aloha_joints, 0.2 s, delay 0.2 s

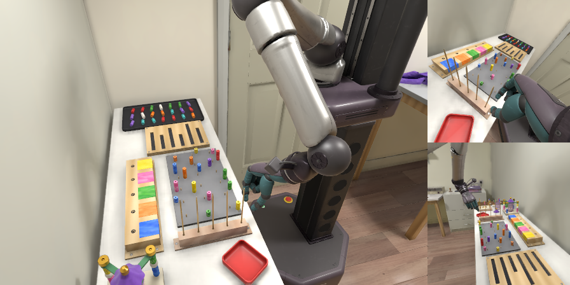R joints -23 63 48 101 102 -87 14, 398 281 95, 34 7 -94, 20 -98 0, 10, tips 15 27 125, 16 62 126, 6 44 74, -10 40 66, -22 39 60. Torso joints 755. Base. Camera 614 699 611, -23 -78 -59, -96 29 -1
[-0.401, 1.096, 0.831, 1.764, 1.774, -1.512, 0.248, 0.11, 0.015, 0.027, 0.125, 0.016, 0.062, 0.126, 0.006, 0.044, 0.074, -0.010, 0.040, 0.066, -0.022, 0.039, 0.060, 0.755, 0.000, 0.000, 0.000]

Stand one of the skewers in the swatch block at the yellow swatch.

[-0.423, 1.153, 0.797, 1.729, 1.738, -1.487, 0.263, 0.02, 0.015, 0.033, 0.124, 0.016, 0.058, 0.125, 0.006, 0.044, 0.074, -0.010, 0.041, 0.066, -0.021, 0.039, 0.060, 0.755, 0.000, 0.000, 0.000]
